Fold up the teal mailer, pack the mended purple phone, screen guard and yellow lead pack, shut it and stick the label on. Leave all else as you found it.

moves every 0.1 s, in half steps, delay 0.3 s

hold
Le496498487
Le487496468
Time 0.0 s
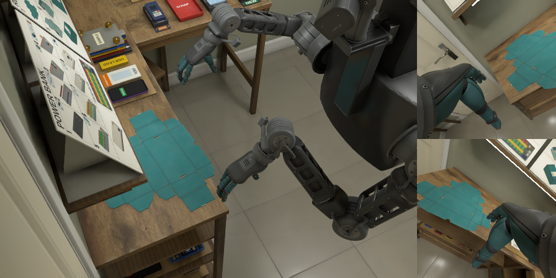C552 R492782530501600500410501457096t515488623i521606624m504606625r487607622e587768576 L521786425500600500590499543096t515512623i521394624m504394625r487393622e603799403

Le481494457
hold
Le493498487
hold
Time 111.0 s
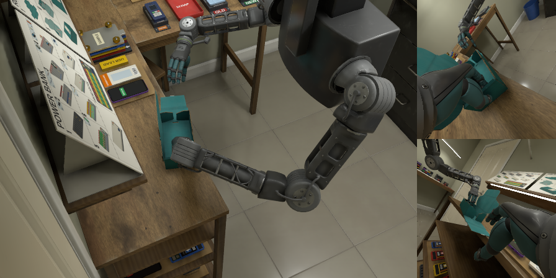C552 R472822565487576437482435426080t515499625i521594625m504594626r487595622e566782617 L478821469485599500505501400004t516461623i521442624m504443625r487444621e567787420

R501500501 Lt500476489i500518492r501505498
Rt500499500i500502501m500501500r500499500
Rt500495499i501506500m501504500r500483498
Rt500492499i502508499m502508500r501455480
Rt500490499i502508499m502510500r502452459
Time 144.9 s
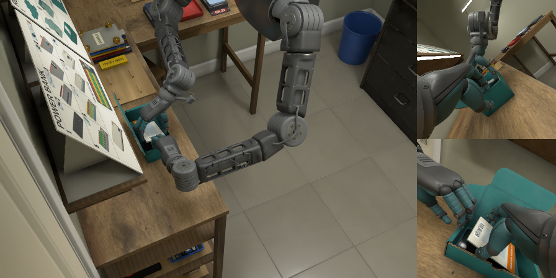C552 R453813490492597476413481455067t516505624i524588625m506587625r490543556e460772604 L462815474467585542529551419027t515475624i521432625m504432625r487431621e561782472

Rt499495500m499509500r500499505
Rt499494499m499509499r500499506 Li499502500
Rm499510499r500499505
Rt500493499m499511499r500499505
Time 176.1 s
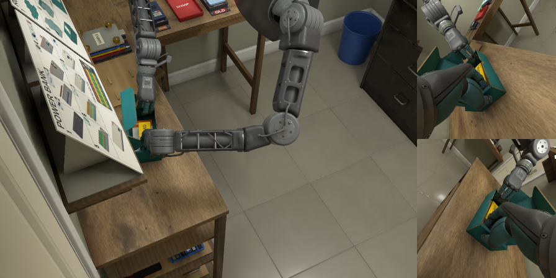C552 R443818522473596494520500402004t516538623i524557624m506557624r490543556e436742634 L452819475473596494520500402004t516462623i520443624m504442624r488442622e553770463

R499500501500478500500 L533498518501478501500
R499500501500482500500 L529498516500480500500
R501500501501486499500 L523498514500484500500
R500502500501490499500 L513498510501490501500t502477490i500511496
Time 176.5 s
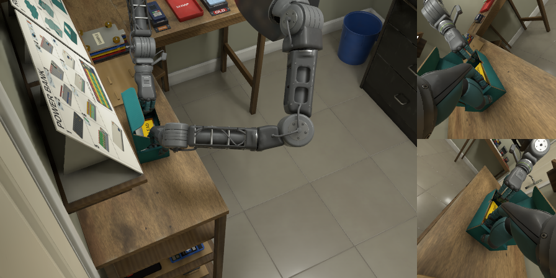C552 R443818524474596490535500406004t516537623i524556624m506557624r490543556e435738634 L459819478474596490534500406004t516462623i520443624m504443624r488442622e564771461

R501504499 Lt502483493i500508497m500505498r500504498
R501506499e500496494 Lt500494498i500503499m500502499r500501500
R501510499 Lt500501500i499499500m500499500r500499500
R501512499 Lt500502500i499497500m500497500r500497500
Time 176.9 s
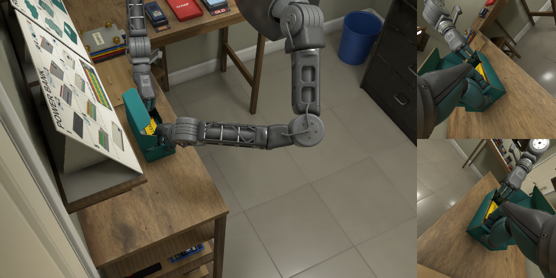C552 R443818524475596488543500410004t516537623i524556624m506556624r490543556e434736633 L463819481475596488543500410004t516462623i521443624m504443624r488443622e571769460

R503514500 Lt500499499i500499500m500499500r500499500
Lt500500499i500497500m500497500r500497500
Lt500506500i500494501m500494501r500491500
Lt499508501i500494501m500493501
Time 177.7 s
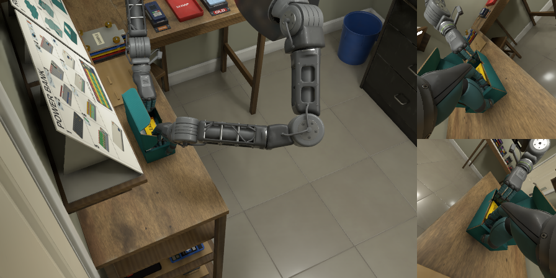C552 R443818524475596488543500410004t516537623i524556624m506556624r490543556e434735633 L463819481475596488543500410022t516472624i520436625m504435625r487433622e572769461

L521446504501498499500
L531440488510490493500e526464478
L539448468521480487500
L540462447532472484500
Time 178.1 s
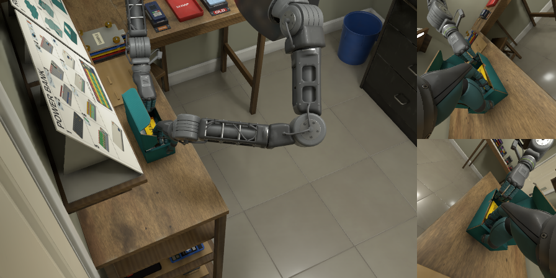C552 R443818524475596488543500410004t516537623i524556624m506556624r490543556e434735633 L464815481475596488543500410026t515474625i521434625m504433625r487432622e572768460

L537478438541464478500
L517486445543460475500
L498490456541460475500
L482494466541462475500
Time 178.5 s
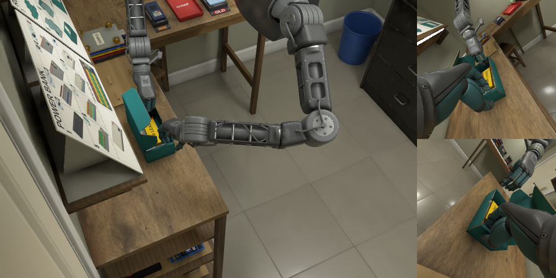C552 R443818524475596488543500410004t516537623i524556624m506556624r490543556e434735633 L472805474486599503558511420026t515474625i521433625m504433625r487432622e579761456

L474496472541462475500
L470498477541460475500
L470500477541460475500
L470502477541460475500
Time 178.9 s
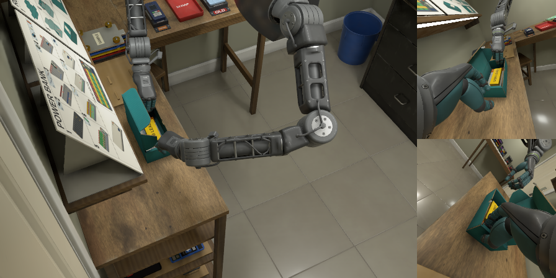C552 R443818524475596488543500410004t516537623i524556624m506556624r490543556e434735633 L472803466500595532582519445026t515474625i521433625m504433625r487432622e577761456

L468500478541460475500
L470500479541462475500
L467502482539462477500
L450504497534466480500
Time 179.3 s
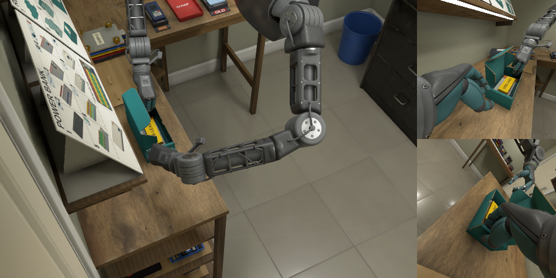C552 R443818524475596488543500410004t516537623i524556624m506556624r490543556e434735633 L465802463503580560597513478026t515474625i521433625m504433625r487432622e570765457

L438502512527474484500
L455500512515486490500
hold
hold
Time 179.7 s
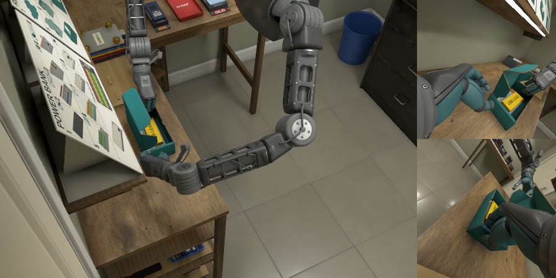C552 R443818524475596488543500410004t516537623i524556624m506556624r490543556e434735633 L455802462496560580600499505026t515474625i521433625m504433625r487432622e564768459

hold
hold
L501500499
hold
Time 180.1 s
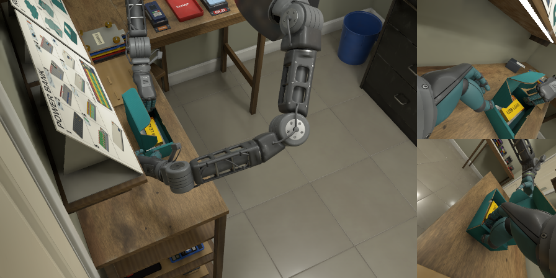C552 R443818524475596488543500410004t516537623i524556624m506556624r490543556e434735633 L451802463495557582599495509026t515474625i521433625m504433625r487432622e559769461

Rt505527488m500489494 L503500497
L503500497
L503500497500498500500
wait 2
L490500521e499498499
L478500543t500498499i500499500r500501500
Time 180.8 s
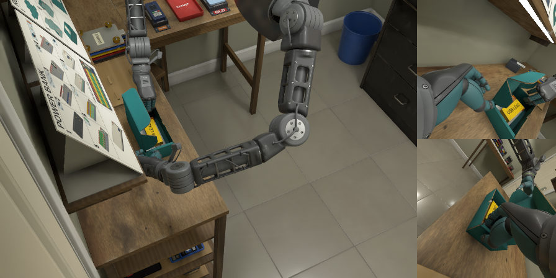C552 R443818524475596488543500410004t516537623i524556624m507556624r490543556e434735633 L451802463495557582599495510026t515474625i521433625m504433625r487432622e560769461

L477500550t500499500i500500501
L480500547i500499500r500502500
L484500543500498500500t500495499i500502500m500501500
L487500537500496500500t501487497i500506498m500503499r500505500
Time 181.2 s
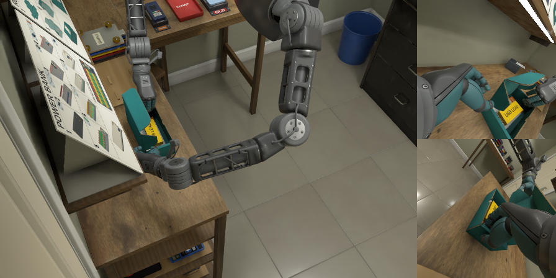C552 R443818524475596488543500410004t516537623i524556624m507556624r490543556e434735633 L448802467494557582599495510026t515474624i521433625m504433625r487432622e559769461

L491502530500488500500t502484496i500508498m500504499
L492500526500480500500t502493498i500503499m500502499
R503514503 L495500517500484500500t502497500i500502500m500501500r500502500
L497500509501490501500t502498500i500503500m500501500
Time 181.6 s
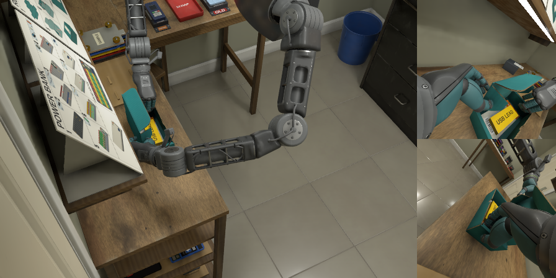C552 R443818524475596488543500410004t516537623i524556624m507556624r490543556e434735633 L444802476493557582599495511020t513469623i521435625m504434625r487435622e559771462

L499500501501492501500t502496499i500504499m500502500r500502500
L499502501500494500500t502493498i500504499m500503500
L499502501500494500500t502492498i499505499m500503500r500502500
L499500501500494500500t501492498i499505499
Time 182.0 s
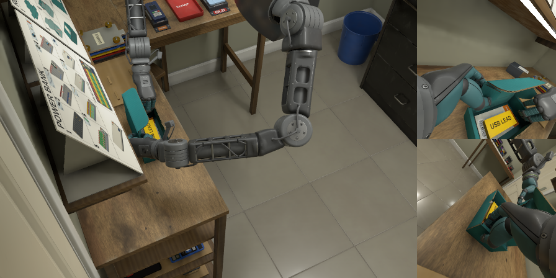C552 R443818523475596488543500410004t517538623i524556624m507556623r490543556e434735633 L442802480484557580597496522011t514464622i521439624m504437624r487438622e563771462

Lt501492498i500506499m500503500r500502500
L501500501500502500500t501497499i500503499m500501500
L501500499t501499500i500501500m500499500r500499500
L501500499500504500500t501500500i500500499m500499500r500499500
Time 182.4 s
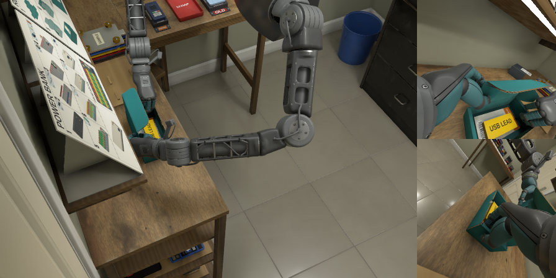C552 R443818523475596488543500410004t517538623i524556624m507556623r490543556e434735633 L442802480480557580596496527004t515460622i520441624m504440624r487441622e564771462

Lt500502500i500498500m500497500r500497500
L506502494500504500500t500499500i500501500m500499500r500499500
L522502466500506500500t500501499i500499500m500498500r500498500
L540500433499508499500t500503499i500496500m500495500r500495500
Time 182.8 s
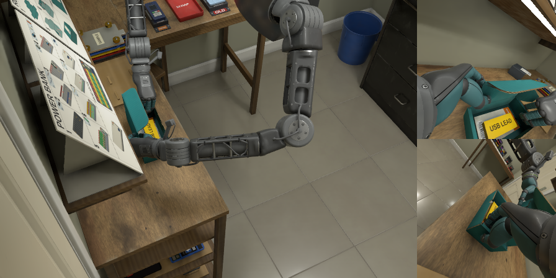C552 R443818523475596488543500410003t517538623i524556624m507556623r490543556e434735633 L442802480482557580597496525005t515461622i521441624m504440624r487441622e564771462

L548500413t500504499i500496499e514480486
L539500416500502500500t500503500i500497499m500497500e510482487
L523500447t500505502i500498501m500498501r500495500
Lt500506502i500498501m500498501
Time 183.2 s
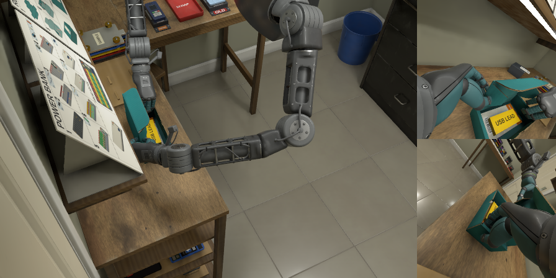C552 R443818523475596488543500410003t517538623i524557624m507556624r490543556e434735633 L446802473485557581598496521011t515463622i521437624m504437624r487438622e565770461

Lt501506502i500498501
Lt501505501
hold
hold
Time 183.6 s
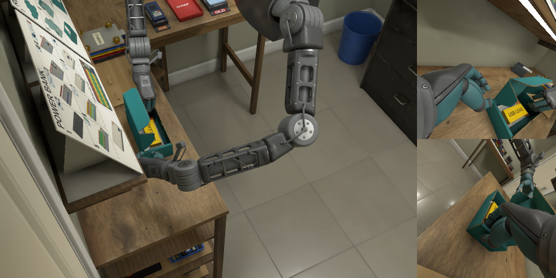C552 R443818524475596488543500410003t517538623i524557624m507556624r490543556e434735633 L451801461486557581598496520021t514469623i521434625m504433625r487431622e566768459

Lr500501500
L501502501m500499500
hold
hold
hold
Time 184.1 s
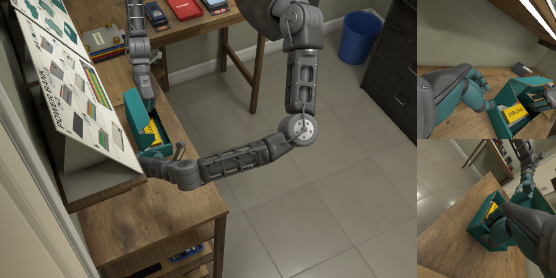C552 R443818523475596488543500410003t517538623i524557624m507556624r490543556e434735633 L451802461486557581598496520027t515474624i521432625m504432625r487431622e566768459

R503512503t503523490i497490497m499492497 L521502495497488506500
R503510503t502516494i498493498m499494498 L538504492495478514500t500499500i500499500
R504508501t500505498i500497499m500498499 L538506495491488524500t500500501m500501500
R501506501t500499500i501500499m500500499 L523506500486506531500
R501504501t501498500i501503500m500503500 L511506503484518534500
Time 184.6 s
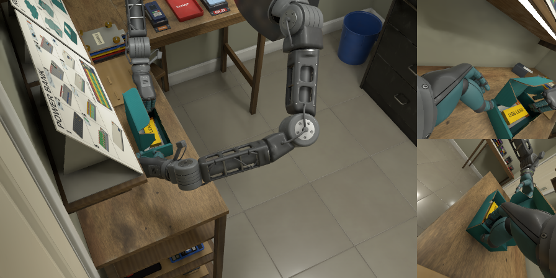C552 R443818524475596488543500410004t517538623i523557624m507557624r490543556e434735633 L452802461482558580597498524027t515474624i521432625m504431625r487431622e569768459

R501502501t501500500i500501500m500501500 L510508504484520531500t500500499
R501500501t500498500i500502500m500502500 L509508505484522531500t500500499
R503492500t500493500i500507500m500506500r500499502 L507508507484524531500
R510466501500504500500t499491501i500508501m500507501r500499505 L506508506484524529500i500501500
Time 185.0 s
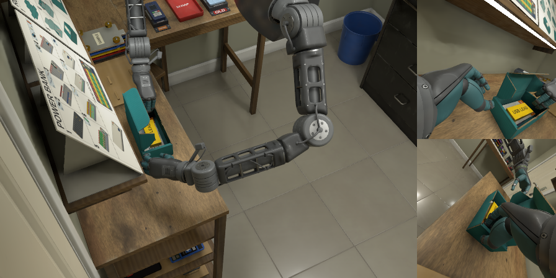C552 R443818524475596488543500410008t516535623i524558624m507558624r490543556e434735633 L458803460470559574595521523027t515474625i521432625m504432625r487431622e578772463

R520438502499508499500m500507501r500499505 L504508504484522529500
R527420504497516497500r500499506 L504508504482524530500
R530412504496528496500t499496500i500504500m500505501r500499505 L504508507482524530500
R530408498494542494500r500499504e497482517 L504506504484524529500
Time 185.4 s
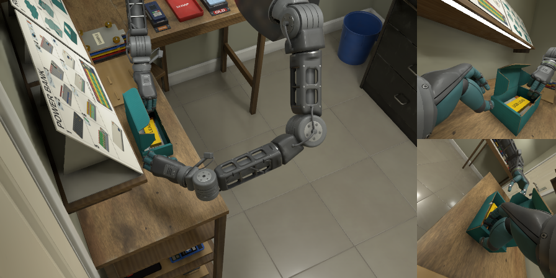C552 R444815524475596489542500409020t516529624i524565625m507564624r490542558e434734634 L459805461468561572590544503027t515474624i521432625m504432625r487431622e573778468

R525408491490556493500t500496500i500504500m500504500e500492500 L504506504484524529500
R514420480489564492500i500503500e501502482 L504508504484524529500
R501436473487564490500t500496500i500504500m500504500e502506466 L506508506484524529500
R494446466487564490500 L506508506484524529500
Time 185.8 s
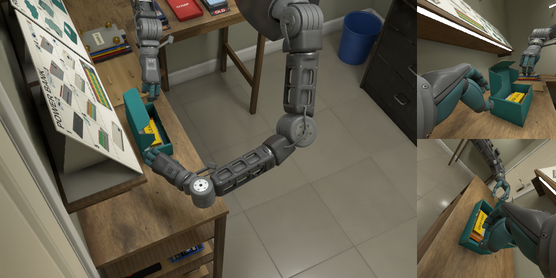C552 R450797525475596491523496403031t515524624i524570625m507570625r490540565e433729638 L460806462466563570576562482027t515474624i521432625m504432625r487431622e567781470

R489452465487564490500t500496500i500503500m500504500 L503508506484524529500
R485458461487564490500i500502500 L504508507484524529500
R476462452489564492500t500496500i500503500m500503500e514498422 L503508508482524530500
R461476434489564492500i500503500e521500412 L503510511482524530500
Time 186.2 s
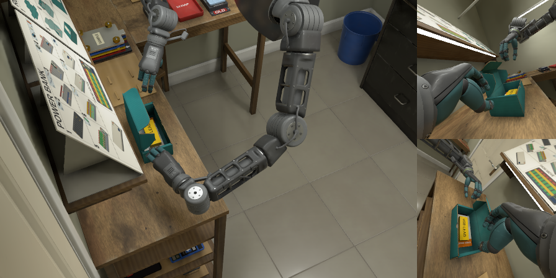C552 R451782519478597493475487404039t515520624i524574625m507574625r490540566e434730632 L461808463464563569556573461027t515474624i521432625m504432625r487431622e559780471

R442492419489562492500t500496500i500504500m499504500e531506402 L500512514485524527500
R432504409489560492500e542512396 L492520528489518520500
R432510409489556495500m500502500e550506396 L482526544490510513500
R456508441491536497500e538504429 L489520534494506506500
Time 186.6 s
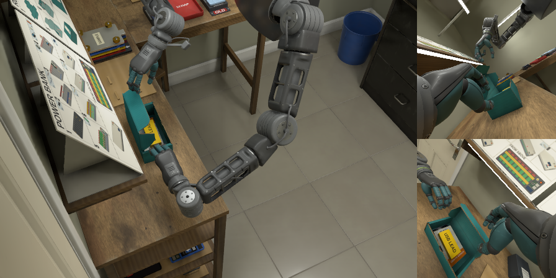C552 R446774509482598494433483428047t515516624i524577625m507578625r490540566e437731616 L462810465462564567530577444027t515474624i521432625m504432625r487431622e551778471

R484504479497514500500 L497510514
hold
hold
hold
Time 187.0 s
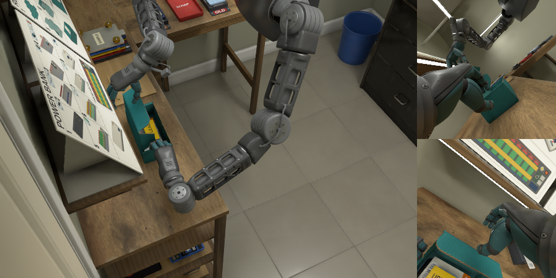C552 R434775491484599493410483460052t515513624i524580625m506580625r490540566e446732596 L460814472462564567516576437027t515474624i521432625m504432625r487431622e548779473

R499500499
L499498499
hold
hold
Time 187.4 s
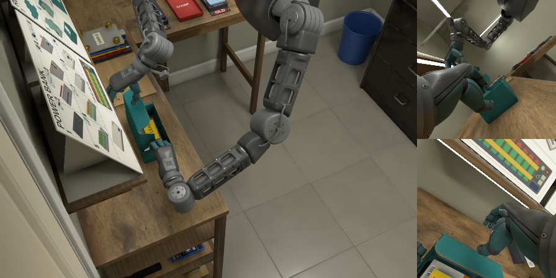C552 R433775491484598493409483461052t515513624i524580625m507580625r490540566e446732596 L460814473462564567516576437027t515474624i521432625m504432625r487431622e547779473

hold
R503520506505500486500 L500512503
R506538511511500474500 L499522507
R514540514509500476500 L499518507
R523534514505500486500t500501500m500499500
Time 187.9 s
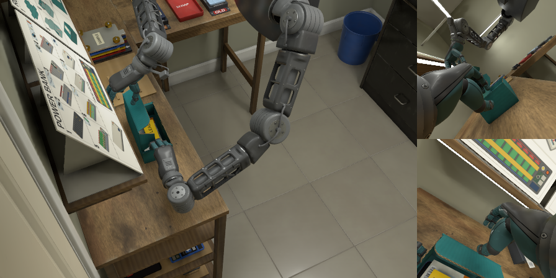C552 R433775491484598493410483461052t515513624i524580625m507580625r490540566e446732595 L460814472462564567516576437027t515474624i521432625m504432625r487431622e547779473

R530528515503500494500
R531528516i500499500 Li500502500
R533526515
R533526515t500501500e499510507
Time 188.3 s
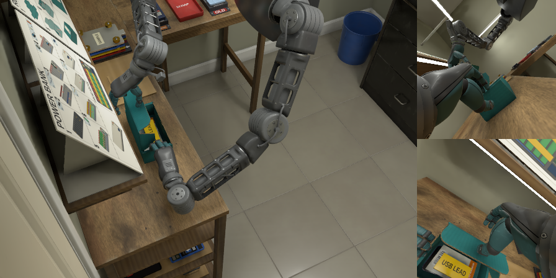C552 R436782494499600499408499460052t515513624i524580625m507580625r490540566e446736596 L460817473461563567515576437028t515474624i521431625m504431625r487431622e546779474

R533526515501500499500t500499500e499508507 Li500503500
R530528515t500500501
R526532514501500496500t500505500i500497500m500497500 Lm499502499
R521534512503500494500t501511499i499494500m500494499r500500497
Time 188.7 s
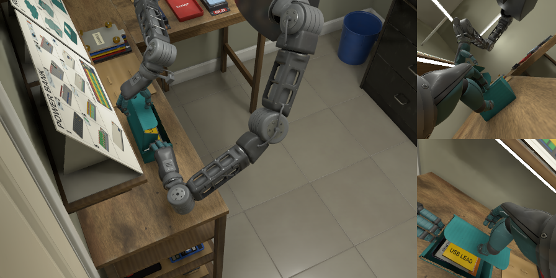C552 R443788497500600500408500461049t515515624i524579625m506580625r490540566e446740598 L460817473461563567515576437028t515474624i521431625m504431626r487431622e546779474

R519536510500500500500t501522495i499488498m499489497 Li500504500
R517534508496500510500t502530492i499485497m499486496r500500497 Lm500502500
R513530510493500521500t501518495i499491498m500492498r500500497
R509524508489500528500t501509498i500492499m500492499
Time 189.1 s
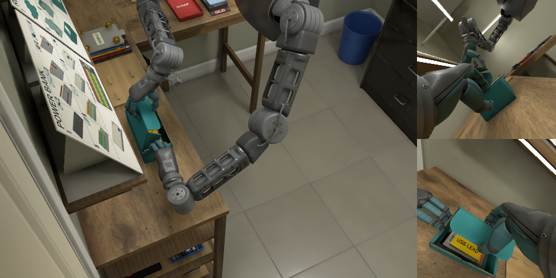C552 R449794499502600501408502461045t515518624i524578625m507578625r490540565e447743599 L459817473462563567515576437028t515474624i521431626m503432625r487431622e546779474

R507522507488500533500t500501500i500496500m500496501r500501497e503504497 Lm501501500
R507520507488500533500t499496501i500501501m500501502r500501499e504502493 Li500504499
R506520506488500533500t499497501i500504501m500504502r500501500e508508491
R506520506488500530500r500500502e510508490
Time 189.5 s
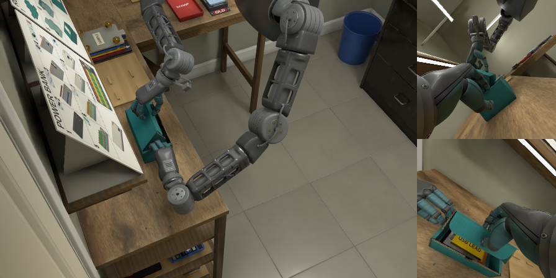C552 R451798500488599495409487461021t516532622i523568623m506568622r490540561e447745599 L460816473461563567515576437028t515474624i521431626m503432625r487431622e546779474

R504514504492500520500m500501501e507506493 Li500504499
Rt500503500i500497500m500498500r500500502
Rm500497500
Li500505499
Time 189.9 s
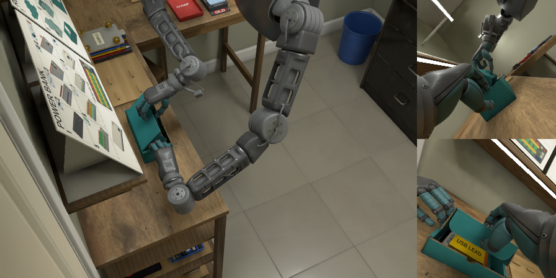C552 R452801501466593485415463463028t515527623i523570624m506570624r490541560e448746597 L459816473461563567515576437028t515474624i521431626m504432625r487431622e546779474

Ri500498500
R499506501500500503500
R504516504495500514500e508516497
R513528507489500526500e520544500
